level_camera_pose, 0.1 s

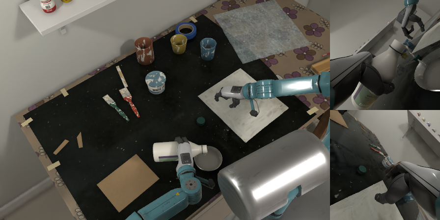R 181 1132 838, -16 96 21, -88 -24 40, 31, tips 15 15 124, 15 79 126, 6 43 74. L -9 1125 619, -21 76 61, 4 64 -77, 36, tips 15 -17 122, 21 -71 122, 3 -66 127. Camera 1222, -5 81 58, 100 6 0
R545783460484596521412476540031t500500500i500500500m500500500 L498781405479576561504564423036t500500500i500500500m500500500

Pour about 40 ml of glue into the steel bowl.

Ri500501500 L498784405489578561513562423022t505455485i500517497m502524490
